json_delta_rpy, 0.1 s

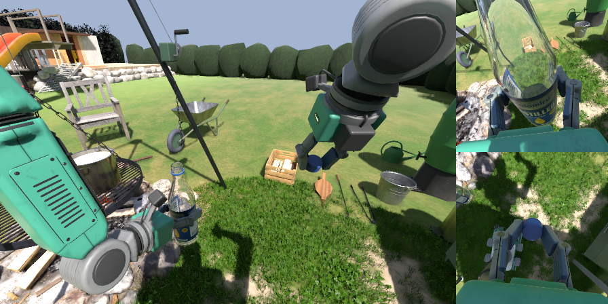R 434 -163 391, 41 0 -91, 0 -100 0, 31. L 497 110 214, 84 -45 -30, -48 -88 0, 64. Base. Head 0 27. Camera 134 0 568, 89 0 -46, 0 -100 0

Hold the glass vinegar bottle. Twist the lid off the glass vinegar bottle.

{"right": {"position": {"x": 0.1, "y": -0.6, "z": -0.1}, "grip": 0.18}, "left": {"position": {"x": 0.1, "y": -0.5, "z": 0.0}, "grip": 0.47}, "base": {"forward": 31.9, "left": 0.3, "turn_left": -0.1}}
